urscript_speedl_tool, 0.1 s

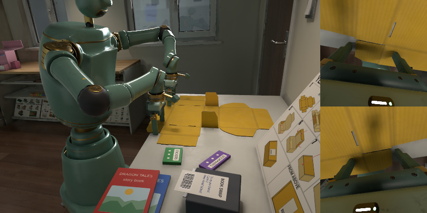R -32 426 856, 1 100 4, -24 4 -97, 110. L 36 422 1143, -3 100 -3, -25 -4 -97, 110. Base. Camera 440, -2 37 93, 100 6 0

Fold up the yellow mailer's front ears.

speedl(in_tool([-0.001, 0.003, 0.016, 0.00, 0.00, 0.00]), a=5) # right
rq_move(0) # right
speedl(in_tool([-0.002, 0.002, 0.021, 0.00, 0.00, 0.00]), a=5) # left
rq_move(0) # left
set_base([0.000, 0.000, 0.00])
